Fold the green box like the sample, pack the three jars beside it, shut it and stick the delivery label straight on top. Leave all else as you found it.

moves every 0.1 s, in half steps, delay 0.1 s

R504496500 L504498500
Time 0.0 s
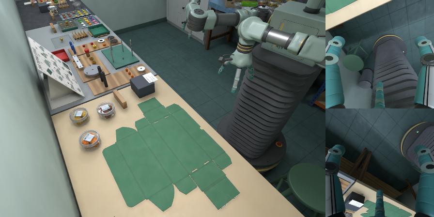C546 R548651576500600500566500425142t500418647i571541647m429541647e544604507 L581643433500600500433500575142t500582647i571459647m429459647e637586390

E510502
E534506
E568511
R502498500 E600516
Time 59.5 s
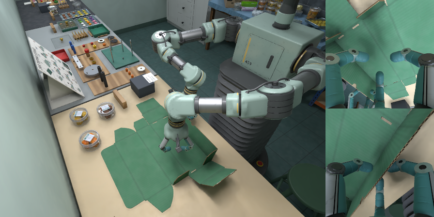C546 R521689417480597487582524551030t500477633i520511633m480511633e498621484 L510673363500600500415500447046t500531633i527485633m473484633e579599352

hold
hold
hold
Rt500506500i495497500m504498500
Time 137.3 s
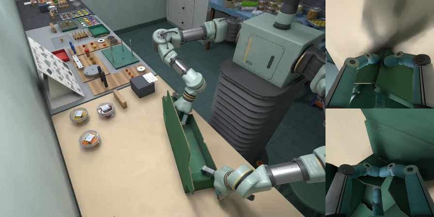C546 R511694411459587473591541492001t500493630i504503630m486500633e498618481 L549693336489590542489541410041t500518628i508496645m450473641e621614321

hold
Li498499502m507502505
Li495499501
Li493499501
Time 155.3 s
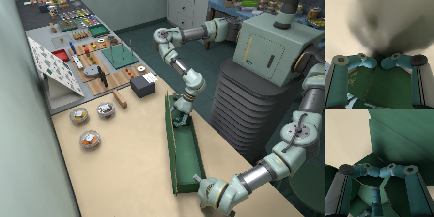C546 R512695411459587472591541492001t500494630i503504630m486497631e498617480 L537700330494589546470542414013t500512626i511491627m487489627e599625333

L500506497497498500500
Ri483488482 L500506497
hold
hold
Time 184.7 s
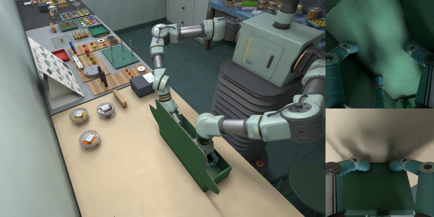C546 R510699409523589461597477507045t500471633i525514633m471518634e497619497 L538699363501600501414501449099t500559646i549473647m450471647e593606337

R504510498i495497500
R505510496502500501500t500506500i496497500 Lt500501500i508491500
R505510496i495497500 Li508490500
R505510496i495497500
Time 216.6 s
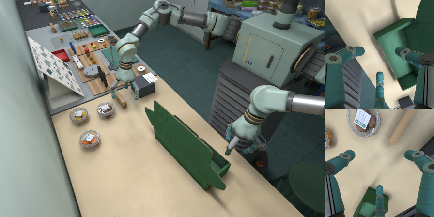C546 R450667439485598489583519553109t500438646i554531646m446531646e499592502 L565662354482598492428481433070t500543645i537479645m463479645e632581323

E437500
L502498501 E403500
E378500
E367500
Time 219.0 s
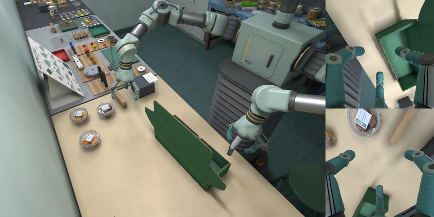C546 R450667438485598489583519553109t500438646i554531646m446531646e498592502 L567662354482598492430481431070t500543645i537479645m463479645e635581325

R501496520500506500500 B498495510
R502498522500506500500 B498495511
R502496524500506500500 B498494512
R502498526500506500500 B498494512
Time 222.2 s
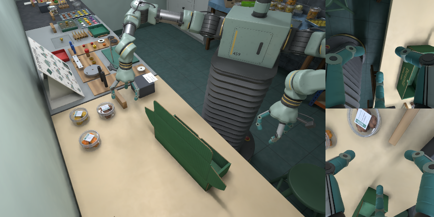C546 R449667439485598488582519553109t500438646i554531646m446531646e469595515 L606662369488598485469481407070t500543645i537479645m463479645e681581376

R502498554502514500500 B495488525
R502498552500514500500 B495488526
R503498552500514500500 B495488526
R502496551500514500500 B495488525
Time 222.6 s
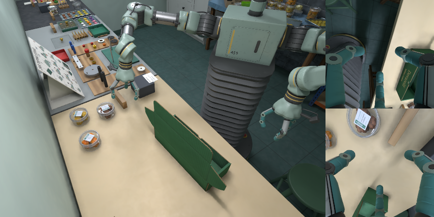C546 R449667439485598488582519553109t500438646i554531646m446531646e463599516 L612662373489598484476481405070t500543645i537479645m463479645e686581385

R503496551500514500500 B495488524
R502496551502514501500 B495488524
R501498551502512501500 B495488524
R501496549500512500500 B495489524
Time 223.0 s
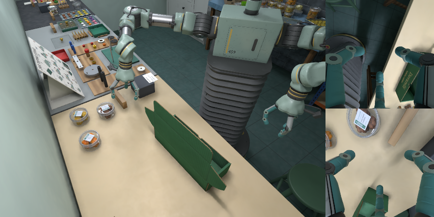C546 R449667440485598489583519553109t500438646i554531646m446531646e458604517 L616662378490598483483481403070t500543645i537479645m463479645e689581395

R502496550500512500500 B495489524
R502496548500514500500 B496489523
R504496547500512500500 B496489523
R502498545500512500500 B496490522
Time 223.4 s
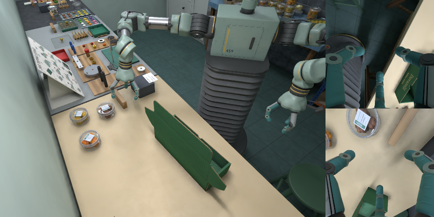C546 R449667440485598488583519553109t500438646i554531646m446531646e454610517 L621662382491598482490481402070t500543645i537479645m463479645e692581404

R501498545500512500500 B496490521
R502496546502512501500e507536530 B496490521
R502496544502512501500e507542526 B496490520
R502498542500510500500e507542524 B496491520
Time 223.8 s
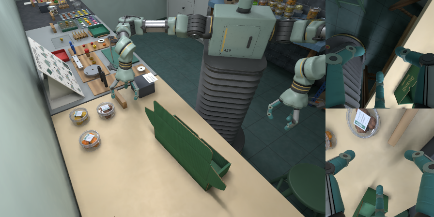C546 R449667440485598489583519553109t500438646i554531646m446531646e450616516 L625662386492598482496481402070t500543645i537479645m463479645e695581413

R503498540500510500500 B496491519
R501498538500510500500 B496491518
R501496538500510500500 B496492517
R500496538500510500500 B496492517
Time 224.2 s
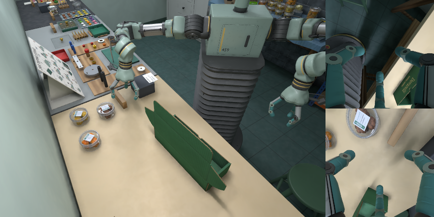C546 R449667440485598489583519553109t500438646i554531646m446531646e448621515 L627662390493598481501481402070t500543645i537479645m463479645e696581419

R501496536500508500500 B497492516
R502496534500508500500 B497493515
R501498532500508500500 B497494514
R503496528502508501500 B497494513
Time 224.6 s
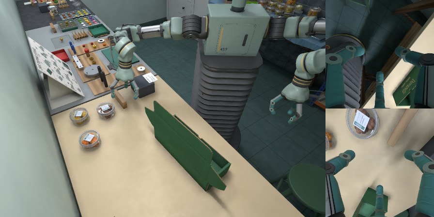C546 R449667440485598489583518553109t500438646i554531646m446531646e445626515 L630662394494598481506481402070t500543645i537479645m463479645e697581427

R502496528502506501500 B498494513
R502496526500506500500e505516513 B498494512
R500498524500506500500 B498495511
R501496523500506500500 B498495509
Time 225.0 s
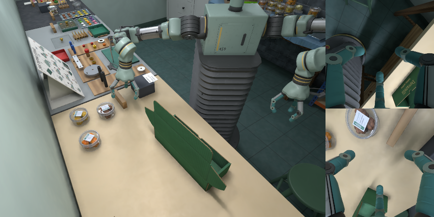C546 R449667440485598489583519553109t500438646i554531646m446531646e444627514 L632662396495598481510481402070t500543645i537479645m463479645e697581431

R502496521500506500500 B498496508
R503496520 B498496508
R502498517500504500500 B498497507
R502496514 B499497506
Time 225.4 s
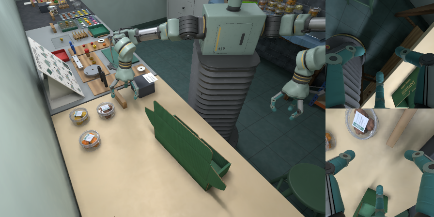C546 R449667441485598489583518552109t500438646i554531646m446531646e443630513 L633662398496598481512481403070t500543645i537479645m463479645e698581435

R501498511 B499498505
R503496510500502500500 B499498504
B500499503
R501496508
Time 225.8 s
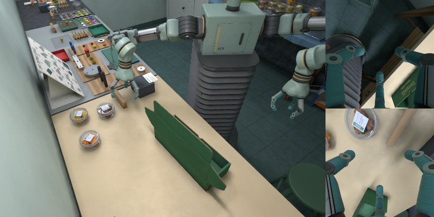C546 R449667441485598489583518553109t500438646i554531646m446531646e442630513 L634662400496598481514481403070t500543645i537479645m463479645e698581437

R501498506500502500500
hold
R502496504
hold
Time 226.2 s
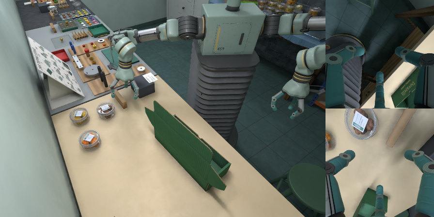C546 R449667441485598489583518552109t500438646i554531646m446531646e442630513 L634662400496598481514481403070t500543645i537479645m463479645e698581437

hold
hold
R461506497500502500500e498486506
R422516491502504501500e495472509
R388524487500506503500e495468506
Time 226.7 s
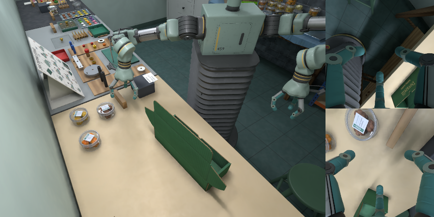C546 R444668441485598490584518551109t500438646i554531646m446531646e442629514 L634662400496598481514481403070t500543645i537479645m463479645e698581437

R376526485500506503500e494470498
R373528485e494478488
R379526487500506503500
R411518493
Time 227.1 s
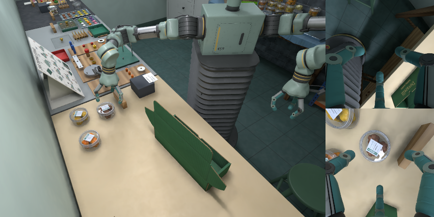C546 R427673438485598490585518549109t500438646i554531646m446531646e441625514 L634662400496598481514481403070t500543645i537479645m463479645e698581437

hold
R482500501
hold
hold
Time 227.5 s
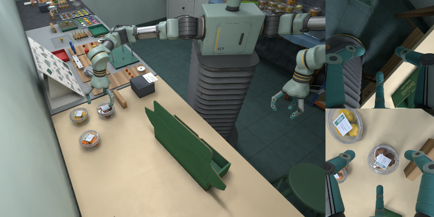C546 R418675437484598491586519548109t500438646i554531646m446531646e441624512 L634662400496598481514481403070t500543645i537479645m463479645e698581437

hold
hold
hold
R504496501
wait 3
R511524496500498500500e498490496
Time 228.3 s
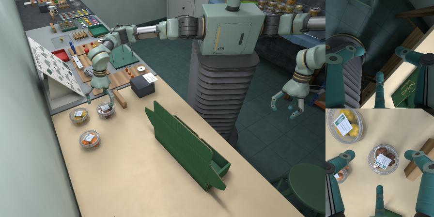C546 R418675437483598491586519548109t500438646i554531646m446531646e441624512 L634662400496598481514481403070t500543645i537479645m463479645e698581437

R518550491500496500500e498490493
R519572492e498488493
R514576496e498486490
R508576499e498484490
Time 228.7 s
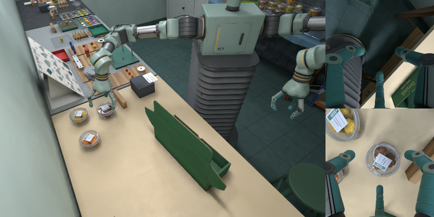C546 R420681436483598491585519549109t500438646i554531646m446531646e441623511 L634662400496598481514481403070t500543645i537479645m463479645e698581437

R503570503e496478486
R502550504e497486487
hold
hold
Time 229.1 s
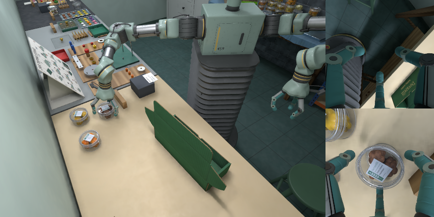C546 R420693436484598491585519549109t500438646i554531646m446531646e440620510 L634662400496598481514481403070t500543645i537479645m463479645e698582437

hold
hold
Rt500506500i496498500m504498500
Rt500514500i489494500m511494500
Ri489494500m511494500
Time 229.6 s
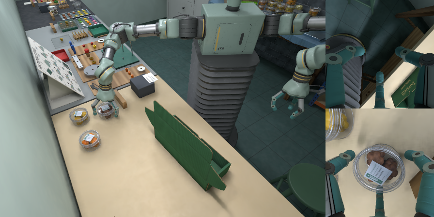C546 R420694436484598491585519549107t500439646i554531646m446531646e440620509 L634662400496598481514481403070t500543645i537479645m463479645e698581437

R502496501t500504500i495497500m505497500
Ri494496500m506496500
Rt500510499i480488497m518489497
Rt500523496i467480491m532481491
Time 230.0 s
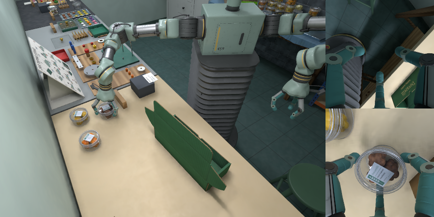C546 R420694436484598491585519549085t500448646i544526646m458524646e440620509 L634662400496598481514481403070t500543645i537479645m463479645e698581437

Rt500526495i466480490m533482490
Rt500519497i472483493m527486493
Rt500512499i478486496m520489496
Rt500501501i498498500m499501500
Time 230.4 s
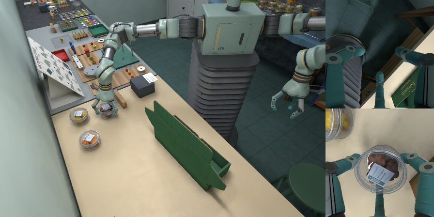C546 R420694436484598491585519549082t500450646i544526646m459523646e440620509 L634662400496598481514481403070t500543645i537479645m463479645e698581437

Rt500502501
Ri497497500m500501500
Rt500505500i495497500
Rt500505500i495496500
Rt500506500i494495500m502499500
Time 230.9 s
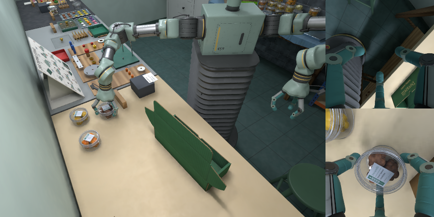C546 R420694436484598491585519549086t500449647i545527646m457525646e440620509 L634662400496598481514481403070t500543645i537479645m463479645e698581437

hold
Rt500506500i493494500m503498500
Rt500507500m503498501
Ri492493500
Rt500507500m504497501
Rt500507500i491492500m504497500
Rt500508500
Ri491491499m505497499
Ri490491499
Rt500509499m505496499
Ri489490499
